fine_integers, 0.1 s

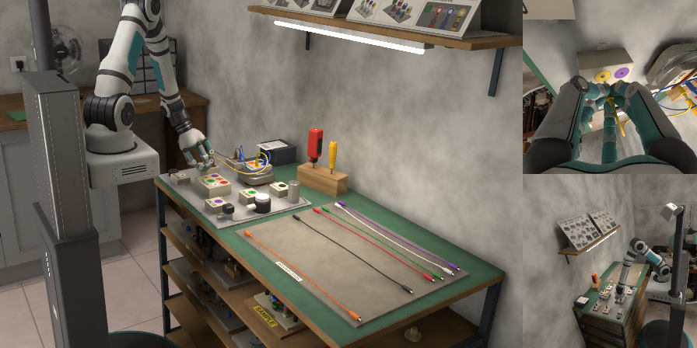R 445 165 98, 32 -40 -86, 54 -67 51, 6, tips 0 -13 142, 10 -3 146, 6 7 144, -6 7 144, -10 -3 146. Base. Camera -353 -1459 817, 50 78 -38, 85 -53 2
44456,16485,9774,24809,8706,2353,554,0,-1316,14242,1027,-331,14587,622,750,14405,-600,724,14445,-1023,-313,14592,0,0,0

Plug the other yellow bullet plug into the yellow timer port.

44547,16439,8969,24808,8717,2344,2903,0,480,13045,-3172,1081,9785,-1878,-2388,10421,2078,-2550,10057,3277,1290,9493,1,2,0
